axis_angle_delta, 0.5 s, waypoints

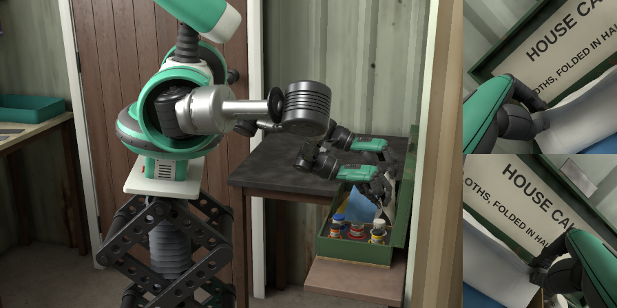R 536 -122 876, 51 -18 -84, 82 -20 54, 0, tips 15 38 126, 25 50 126, 7 53 125, -10 43 56, -22 42 51. L 600 51 879, 51 -18 -84, -77 35 -54, 0, tips 15 -39 125, 24 -51 125, 8 -53 126, -10 -43 56, -22 -42 51. Base. Camera 188 -1410 1487, -2 94 -34, 100 1 -3

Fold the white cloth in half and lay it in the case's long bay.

right position: -2.0 0.5 -1.5; rotation: 0.27 0.96 0.05 0.2; thumb: 0.2 2.1 -0.8; index: -0.4 -1.0 -0.4; middle: -0.1 -0.7 -0.4; ring: 0.0 0.0 0.0; little: 0.1 -0.1 0.2
left position: -1.5 0.5 -1.5; rotation: 0.41 0.91 0.00 2.3; gripper: 0.0; thumb: 0.2 -2.0 -0.8; index: -0.2 0.8 -0.3; middle: -0.2 1.0 -0.5; ring: 0.0 0.0 0.0; little: 0.1 0.1 0.1
base: 0.0 0.0 0.0
